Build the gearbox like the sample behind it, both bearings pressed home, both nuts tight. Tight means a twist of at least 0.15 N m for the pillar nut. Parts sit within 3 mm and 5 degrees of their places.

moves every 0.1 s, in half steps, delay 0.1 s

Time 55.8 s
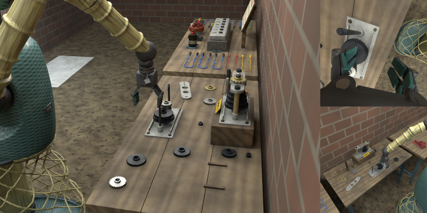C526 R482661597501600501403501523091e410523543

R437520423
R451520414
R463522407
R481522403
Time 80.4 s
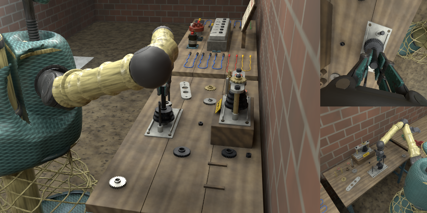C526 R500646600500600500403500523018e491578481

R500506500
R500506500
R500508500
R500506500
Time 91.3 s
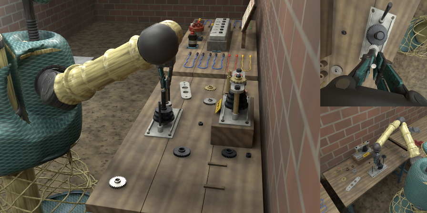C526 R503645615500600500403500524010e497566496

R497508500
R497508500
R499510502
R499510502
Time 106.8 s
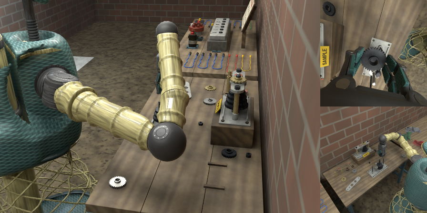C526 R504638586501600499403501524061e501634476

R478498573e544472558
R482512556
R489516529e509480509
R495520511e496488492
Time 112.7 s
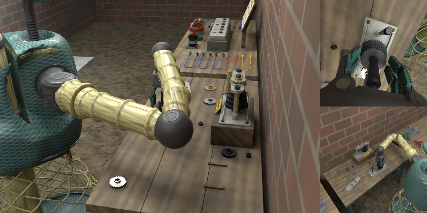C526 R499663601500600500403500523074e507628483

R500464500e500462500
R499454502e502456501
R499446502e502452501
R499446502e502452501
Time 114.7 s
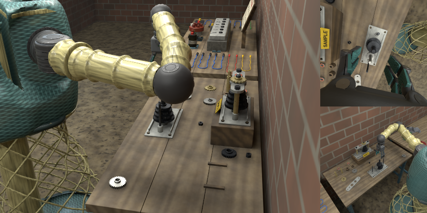C526 R500626601500600500403500523074e507591483

hold
B500500504
B500500513
B500500523
R499500504 B500500533
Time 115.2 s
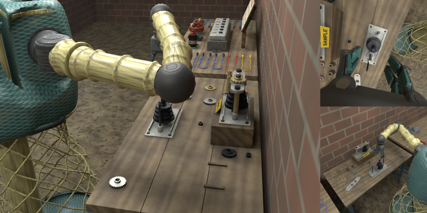C526 R499625603500600500402500522074e509590485

B500500542
B500500550
R498498503 B500500557
B500500564
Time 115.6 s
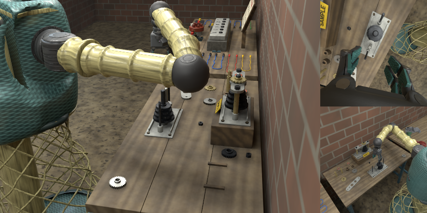C526 R498625621500600500400500510074e522591505

B500500569
B500500574
R499500502 B500500577
B500500579
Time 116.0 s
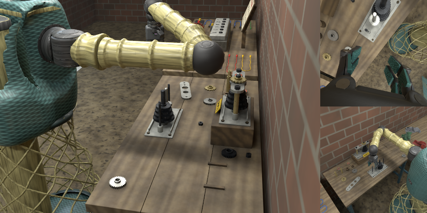C526 R490625650500600500401500488074e538590541

B500500579
B500500578
B500500575
B500500573
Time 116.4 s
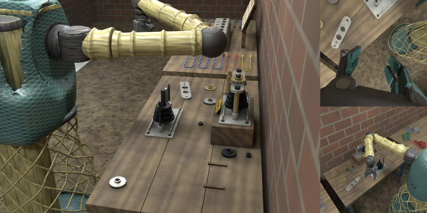C526 R474626680500600500406500465074e547590586

B500500569
B500500563
B500500556
B500500549
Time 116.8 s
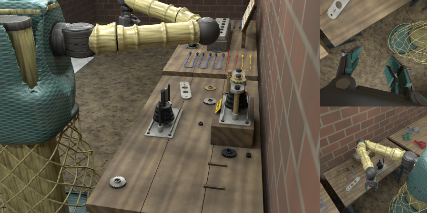C526 R455626703500600500416500446074e546590626

R501498498 B500500541
B500500531
B500500521
B500500512
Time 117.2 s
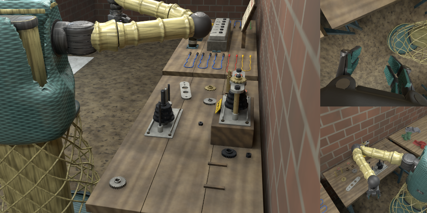C526 R441625714500600500424500435074e541590650

R500500497 B503500504
B512500500
B524500499
R500502507 B537500499
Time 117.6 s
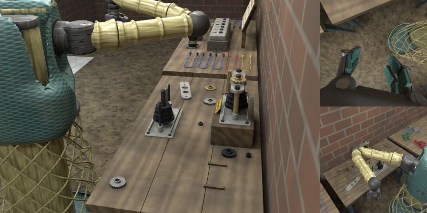C526 R439625717500600500425501434074e540590656

B547500500
B554500500
B559500499
B560500499
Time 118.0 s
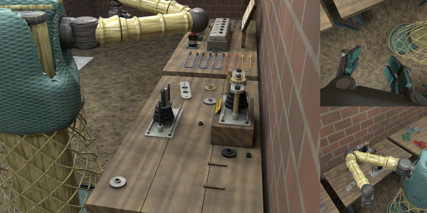C526 R440625737500600500425500434074e542590675

B558500500
B552500500
B543500500
B532500500
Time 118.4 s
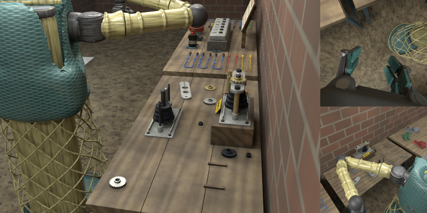C526 R443626763500600500425500434074e544590700

B519500500
B507500499
B501500495
B499500489
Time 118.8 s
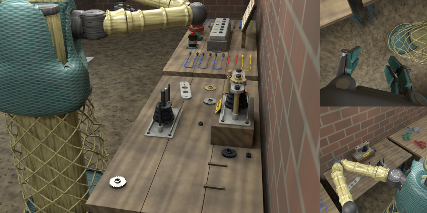C526 R443626772500600500425500434074e544590709

B500500482
B500500475
R501500498 B500500468
B501500463
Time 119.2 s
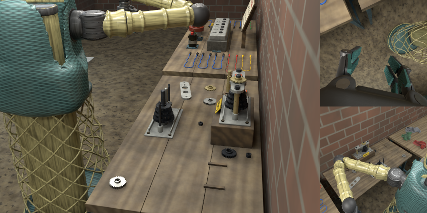C526 R449625768500600500422500438074e547590700

B501500457
B501500451
B501500446
R500498497 B502500440
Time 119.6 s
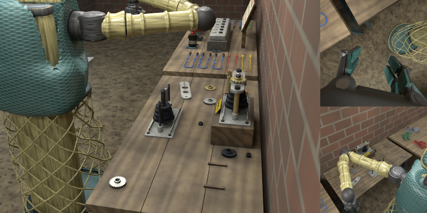C526 R463625756500600500414500449074e551590676

B502500436
B502500432
B502500429
B502500425
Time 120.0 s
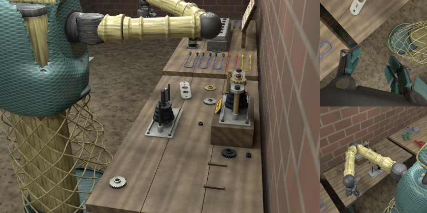C526 R481625735500600500406500466074e551590639

R498500499 B502500423
B502500420
B502500419
R500498500 B502500417
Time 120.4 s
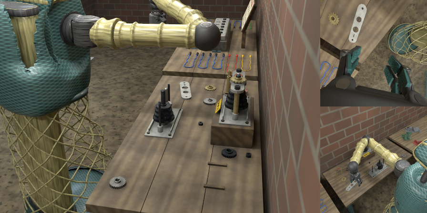C526 R496625706500600500401500490074e542590596

B502500417
B502500417
B503500418
B503500419
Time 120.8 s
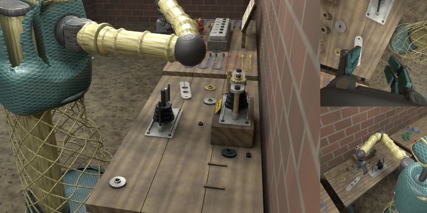C526 R505625671500600500401500515074e521590553

B502500420
B502500423
B502500426
B502500428
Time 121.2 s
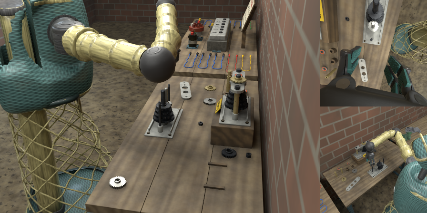C526 R504625637500600500408500539074e491590519

B502500432
B502500436
B502500441
R499500504 B501500445
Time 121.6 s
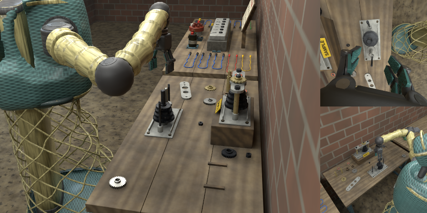C526 R497625608500600500418500558074e460590496

B501500451
B501500456
B501500463
B501500469
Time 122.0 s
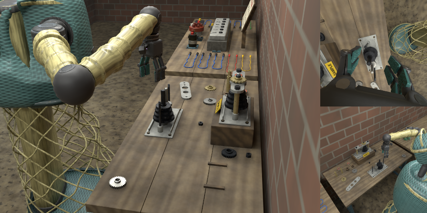C526 R488625589500600500428500570074e434590483

B501500475
B501500481
R500498503 B501500488
R502500504 B500500495
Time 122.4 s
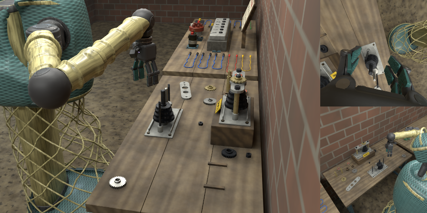C526 R483625580500600500434500575074e420590479

hold
hold
hold
hold
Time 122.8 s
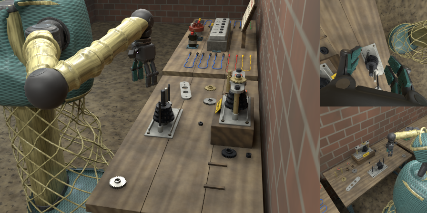C526 R482625579500600500435500576074e419590478

hold
Re496486499
Re492474497
Re494470501
Re493468500
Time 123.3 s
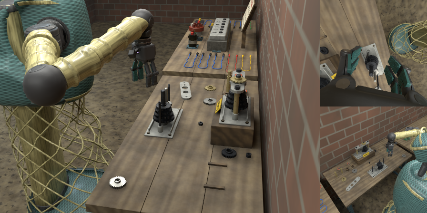C526 R482625579500600500435500576074e418588478

Re493474500
R500498503e494476498
Re496472502
Re493472500
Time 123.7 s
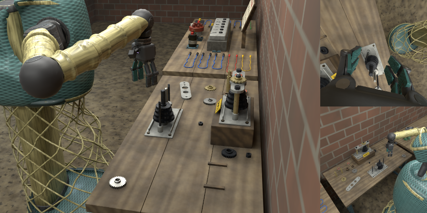C526 R482626579500600500435500576074e417582478

Re491474499
Re494474501
Re494474501
Re495470504
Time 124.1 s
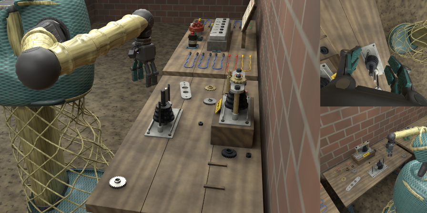C526 R482625579500600499435500576074e415575478

Re493470503
R500498503e494474501
Re495470504
Re493470503
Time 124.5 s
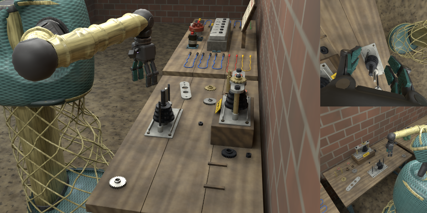C526 R482625579500600499435500576074e414569479

Re494468505
Re494466505
Re494464508
R499500504e494466505
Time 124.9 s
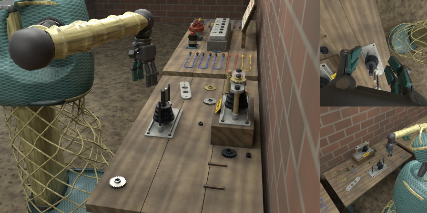C526 R482625579500600499435501576074e413562480

R499500504502498501500e493464507
Re493460510
Re493462510
Re493462510
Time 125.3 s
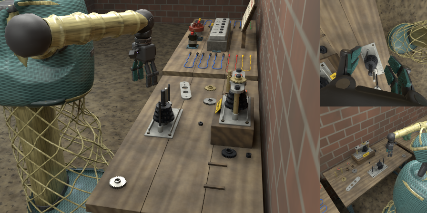C526 R482626579500600500434500576074e412554482

Re494458513
Re494454515
R500498503e493452517
Re493450520
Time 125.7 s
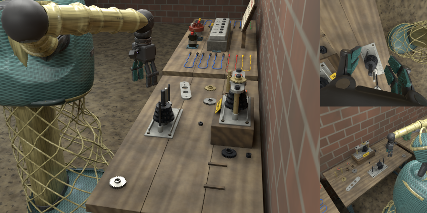C526 R482626579500600500435500576074e410545485

Re494448523
R499500502e494446525
Re495444528
R500498503e495442531
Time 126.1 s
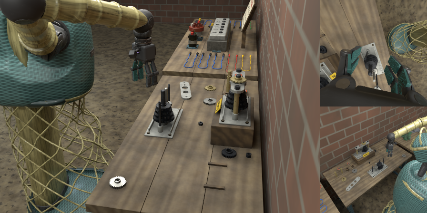C526 R482626579500600500435500576074e409533490

R500498503e495444531
Re495444535
Re495440538
Re497440542
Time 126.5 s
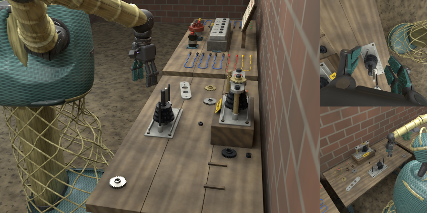C526 R482626579500600500435500576074e408521497

Re498442545
R500500503e498444548
Re499444550
R499500502e500444552
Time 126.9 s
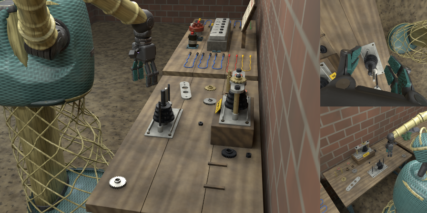C526 R482626579500600500435500576074e407508507

Re499446553
Re501450554
Re502452556
Re503458551
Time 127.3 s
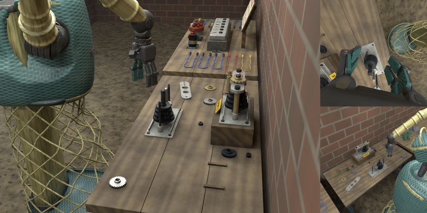C526 R482626579500600500435500576074e408496519

hold
Re500494510
R500500500
hold
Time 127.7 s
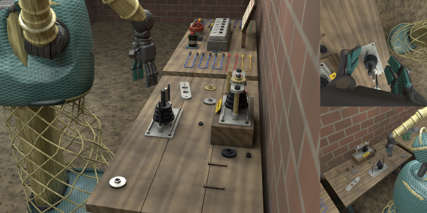C526 R482625579500600500435500576074e408490526

hold
R500500500
R497504490500498500500
R494512481500494500500
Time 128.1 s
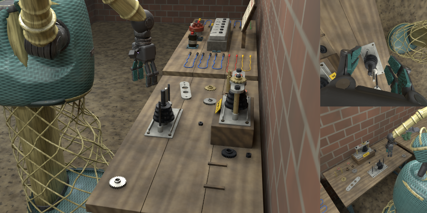C526 R482626579500600500435500576074e408490526

R489522460500490500500
R484530442500488500500
R480534432500486500500e467536450
R479538429500484500500e472522468
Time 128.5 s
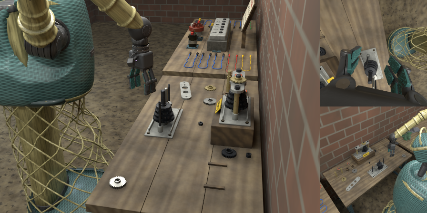C526 R479631568500600500429500570074e405494520

R477540425500482500500e493474527
R476542419500482500500e506456551
R477542418498482499500e503478527
R474544413497482500500e498502499
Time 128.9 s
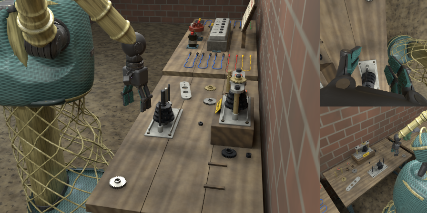C526 R474640551500600501420499560074e401493520

R474546408497482500500e496512485
R476548409498480499500e495520477
R475546414498480499500e499520477
R476544417499480502500e517510493
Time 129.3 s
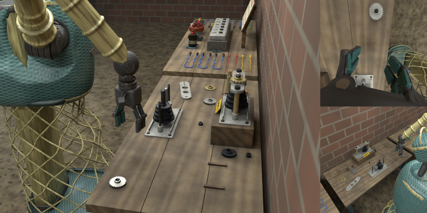C526 R469651530500600501412500548074e399496516

R476548412499480502500e537504507
R478552413498482499500e543506506
R477554418498482499500e546514498
R477556422498482499500e544526487
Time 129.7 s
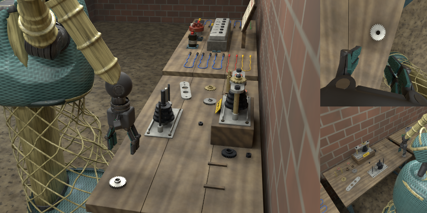C526 R463662511500600501406500534074e404499514

R480560435498484499500e532538472
R485562452497486500500e527544465
R492554473e527538475
R497536490500498500500e527524490
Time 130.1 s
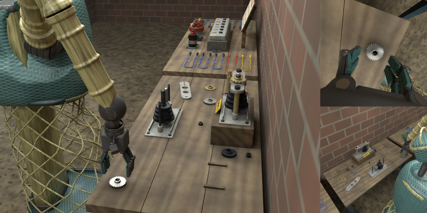C526 R459675498500600500403500523074e410508508

R499516502e523510499
R499504504e512502501
Re503500502
hold
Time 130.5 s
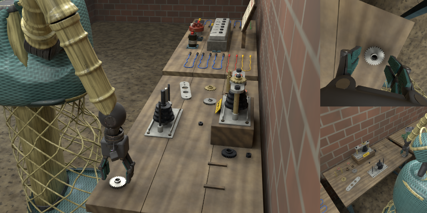C526 R459679497500600501403500522074e414511506

hold
R500502500
R497506500
R497514500
